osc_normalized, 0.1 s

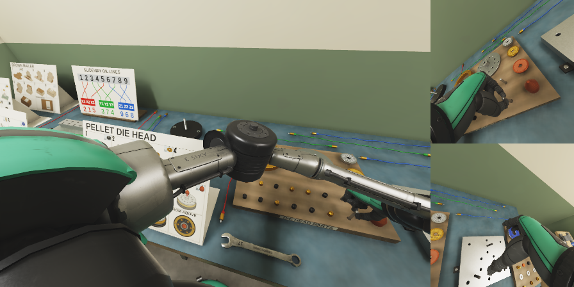R 662 -299 300, 1 0 -100, 99 -17 1, 96, tips 15 -12 123, 21 106 124, 4 106 125, -13 107 122, -28 104 102. L 496 -120 66, 1 1 -100, -87 -50 -1, 0, tips 16 -38 123, 16 -57 124, 7 -45 63, -10 -43 56, -22 -42 51. Base. Head 38 39. Camera 88 53 518, 58 48 -65, 62 -79 -3

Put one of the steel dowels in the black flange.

[0.000, 0.000, 0.000, 0.000, 0.000, 0.000, -1.00, 0.000, 0.000, 0.000, 0.000, 0.000, 0.000, 0.000, 0.000, 0.000, 0.000, 0.000, 0.000, 0.000, 0.000, 0.000, -0.001, 0.002, 0.036, 0.000, 0.000, 0.000, 1.00, 0.000, 0.000, 0.000, 0.000, 0.000, 0.000, 0.000, 0.000, 0.000, 0.000, 0.000, 0.000, 0.000, 0.000, 0.000, 0.000, 0.000, 0.000, 0.000, 0.000]
